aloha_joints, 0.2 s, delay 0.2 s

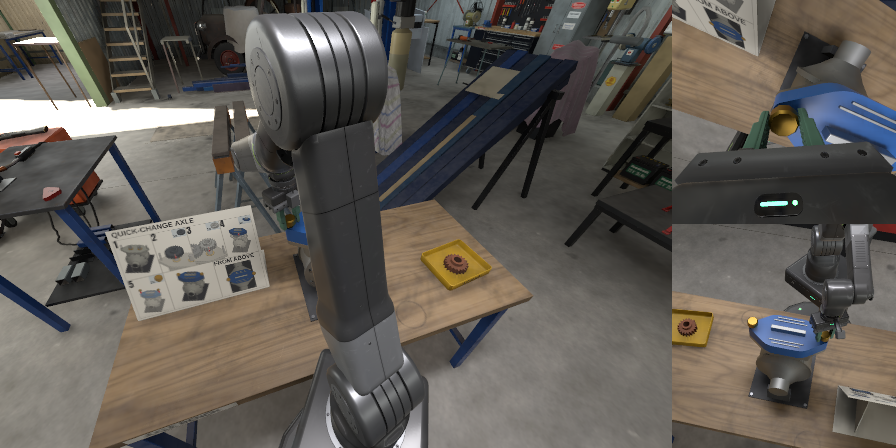R joints -49 26 89 0 65 166, 408 295 310, 0 0 -100, 89 -47 0, 37. Torso joints 464. Camera -88 23 793, 72 20 -67, 27 -96 0
[-0.847, 0.461, 1.548, -0.001, 1.132, 2.902, 0.34, 0.464]

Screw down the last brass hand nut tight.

[-0.846, 0.459, 1.549, -0.001, 1.134, 2.927, 0.25, 0.464]
